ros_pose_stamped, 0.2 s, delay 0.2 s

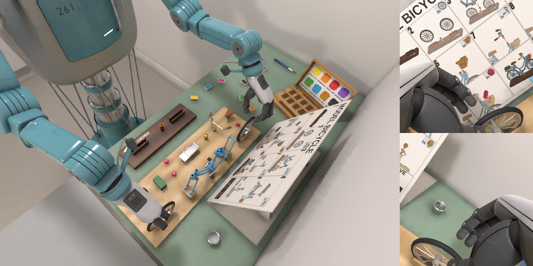R 626 -215 126, 0 14 -99, 100 0 0, 29, tips 15 25 124, 24 69 125, 6 69 125. L 628 215 128, 0 -14 -99, -100 -1 0, 29, tips 15 -25 124, 24 -69 125, 6 -69 125. Base. Camera 797 -277 735, -34 43 -84, 74 67 5
right_pose: {position: {x: 0.6261, y: -0.2150, z: 0.1263}, orientation: {x: -0.704, y: -0.707, z: -0.048, w: 0.049}}
right_gripper: {position: 0.0288}
right_thumb: {thumb_x: 0.0151, thumb_y: 0.0247, thumb_z: 0.1243}
right_index: {index_x: 0.0236, index_y: 0.0685, index_z: 0.1252}
right_middle: {middle_x: 0.0060, middle_y: 0.0686, middle_z: 0.1253}
left_pose: {position: {x: 0.6279, y: 0.2154, z: 0.1275}, orientation: {x: 0.707, y: -0.703, z: 0.051, w: 0.049}}
left_gripper: {position: 0.0290}
left_thumb: {thumb_x: 0.0152, thumb_y: -0.0247, thumb_z: 0.1243}
left_index: {index_x: 0.0237, index_y: -0.0685, index_z: 0.1252}
left_middle: {middle_x: 0.0060, middle_y: -0.0690, middle_z: 0.1252}
base: {forward: 0.0000, left: 0.0000, turn_left: 0.000}

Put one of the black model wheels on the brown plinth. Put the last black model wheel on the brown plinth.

right_pose: {position: {x: 0.6262, y: -0.2144, z: 0.1234}, orientation: {x: -0.704, y: -0.707, z: -0.048, w: 0.049}}
right_gripper: {position: 0.0297}
right_thumb: {thumb_x: 0.0151, thumb_y: 0.0258, thumb_z: 0.1245}
right_index: {index_x: 0.0236, index_y: 0.0690, index_z: 0.1253}
right_middle: {middle_x: 0.0060, middle_y: 0.0690, middle_z: 0.1254}
left_pose: {position: {x: 0.6277, y: 0.2146, z: 0.1235}, orientation: {x: 0.706, y: -0.705, z: 0.051, w: 0.048}}
left_gripper: {position: 0.0300}
left_thumb: {thumb_x: 0.0152, thumb_y: -0.0254, thumb_z: 0.1244}
left_index: {index_x: 0.0238, index_y: -0.0690, index_z: 0.1253}
left_middle: {middle_x: 0.0060, middle_y: -0.0685, middle_z: 0.1253}
base: {forward: -0.0002, left: 0.0000, turn_left: 0.000}
